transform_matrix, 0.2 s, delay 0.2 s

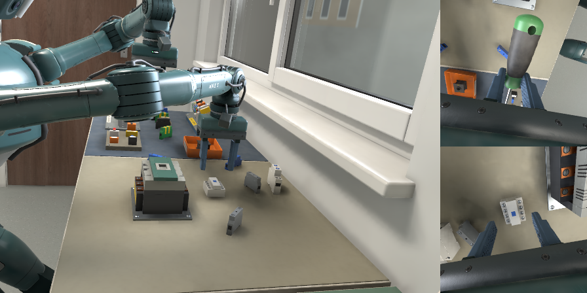R 550 27 79, 0 0 -100, -100 -9 1, 60. L 383 156 217, -1 1 -100, -100 -1 1, 26. Base. Camera 377 -850 402, 19 94 -29, 98 -16 12
right matrix: 0.093 -0.996 -0.005 0.550 -0.996 -0.093 -0.002 0.027 0.001 0.005 -1.000 0.079; gripper: 0.060
left matrix: 0.007 -1.000 -0.005 0.383 -1.000 -0.007 0.005 0.156 -0.005 0.005 -1.000 0.217; gripper: 0.026
base: 0.000 0.000 0.000

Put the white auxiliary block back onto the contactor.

right matrix: 0.092 -0.996 -0.001 0.550 -0.996 -0.092 -0.001 0.027 0.001 0.001 -1.000 0.075
left matrix: 0.007 -1.000 -0.005 0.383 -1.000 -0.007 0.005 0.155 -0.005 0.005 -1.000 0.217; gripper: 0.001
